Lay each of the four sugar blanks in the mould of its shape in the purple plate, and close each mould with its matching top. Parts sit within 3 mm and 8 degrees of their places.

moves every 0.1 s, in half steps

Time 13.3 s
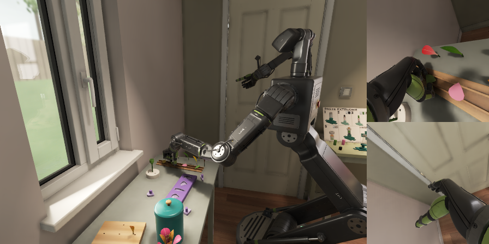C516 R602529611420535548558526578096t515488623i521606624m504606625r487607622l472604602e690475582 L481641522494600499545502411014t517474607i517434608m506456569r490459562l479460556e543592444

L514442491500480500500
L527436483501472498500
L539444477501466498500
L546456471501462498500e531522475
L548470468501462498500
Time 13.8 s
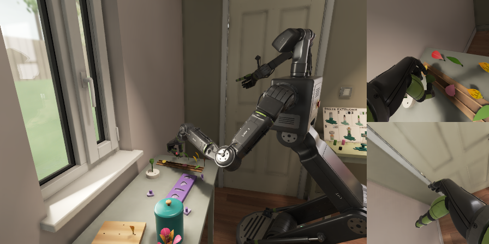C516 R602529611420535548558526578096t515488623i521606624m504606625r487607622l472604602e690475582 L488627517495600499568503427014t517474607i517434608m506456569r490459562l479460556e548595437

L552480466501462498500
L552488466500462500500
L552492463498462499500
L547494460500462497500
L539496457500462497500
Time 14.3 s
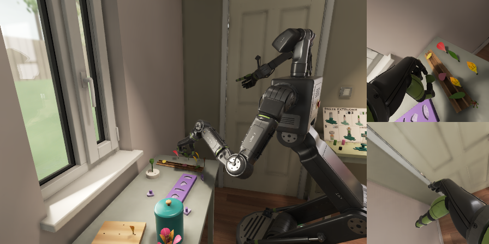C516 R602529611420535548558526578096t515488623i521606624m504606625r487607622l472604602e690475582 L502623506496600498590503456014t517474607i517434608m506456569r490459562l479460556e558601432

L534498453498464499500
L526500447498464499500
L519502444498462499500
L507502443498462499500
L498502442498464499500
